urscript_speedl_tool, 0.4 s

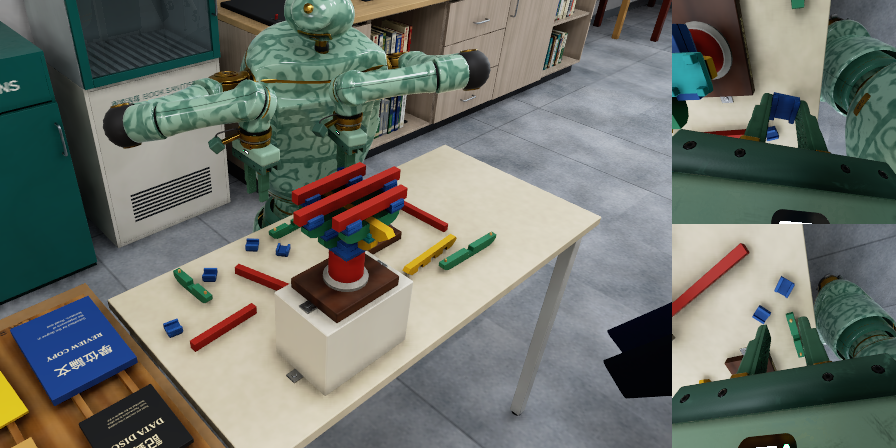R -149 690 1104, -1 100 0, -67 -1 75, 34. L 46 723 1263, 0 100 -1, -45 1 89, 28. Base. Camera 1642, 2 57 82, 100 -3 0

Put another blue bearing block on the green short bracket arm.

speedl(in_tool([0.000, 0.000, 0.000, 0.00, 0.00, 0.00]), a=5) # right
rq_move(175) # right
speedl(in_tool([-0.087, -0.138, -0.099, 0.00, 0.01, -0.41]), a=5) # left
rq_move(254) # left
set_base([0.000, 0.000, 0.000])
